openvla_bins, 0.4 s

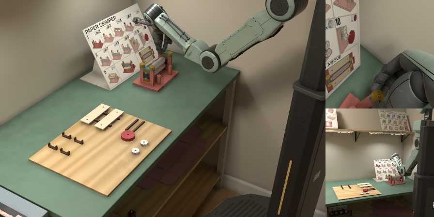R -11 -287 2205, -3 83 56, 43 -49 76, 13, tips 14 40 147, 32 71 149, 10 74 150, -13 52 68. Base. Camera 1099, 3 -83 -55

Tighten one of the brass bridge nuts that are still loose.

127 128 128 127 183 164 0 130 128 128 128 128 128 128 128 128 128 128 128 128 128 128
